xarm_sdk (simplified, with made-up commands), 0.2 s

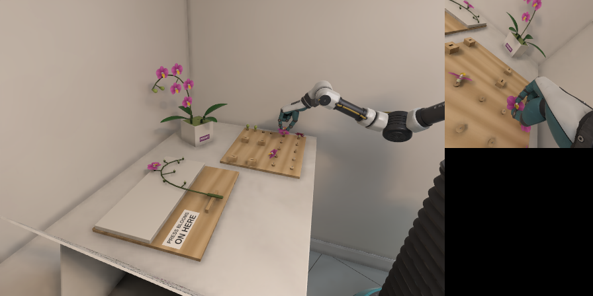R 572 -495 892, 13 -4 -99, 97 -20 13, 5, tips 15 33 124, 16 61 125, 7 44 68, -10 41 61, -21 40 55. Base. Camera 696 599 1333, 13 -88 -46, -99 -16 2
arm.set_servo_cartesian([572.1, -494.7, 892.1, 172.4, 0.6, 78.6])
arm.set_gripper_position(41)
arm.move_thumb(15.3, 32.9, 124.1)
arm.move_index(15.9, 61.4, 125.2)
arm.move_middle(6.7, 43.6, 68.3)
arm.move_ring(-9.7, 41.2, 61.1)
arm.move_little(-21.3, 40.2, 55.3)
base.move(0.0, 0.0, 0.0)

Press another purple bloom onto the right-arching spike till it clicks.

arm.set_servo_cartesian([572.3, -494.7, 896.8, 172.5, 0.6, 78.6])
arm.set_gripper_position(0)
arm.move_thumb(15.4, 35.9, 123.5)
arm.move_index(16.5, 56.6, 123.9)
arm.move_middle(6.6, 43.5, 68.2)
arm.move_ring(-9.8, 41.3, 61.1)
arm.move_little(-21.0, 40.2, 55.3)
